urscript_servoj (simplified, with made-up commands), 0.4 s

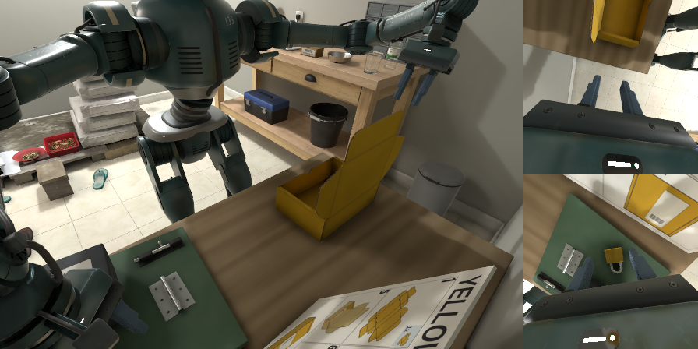R joints 90 51 -102 50 -65 74 -47, 586 -424 896, 13 28 -95, 68 -72 -12, 64. L joints 86 50 -62 74 -82 108 -61, 523 308 1054, -3 -31 -95, -100 -2 4, 36. Torso joints 364. Base. Camera 797 -393 1286, -61 53 -59, 64 77 3
right: servoj([1.5792, 0.8852, -1.7837, 0.8738, -1.1316, 1.2947, -0.8255])
right: rq_move(108)
left: servoj([1.5065, 0.8676, -1.0772, 1.2858, -1.4274, 1.8790, -1.0588])
left: rq_move(172)
set_torso([0.364])
set_base([0.000, 0.000, 0.0000])

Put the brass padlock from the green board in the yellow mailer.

right: servoj([1.5341, 0.8646, -1.7806, 0.8493, -1.1293, 1.2713, -0.8642])
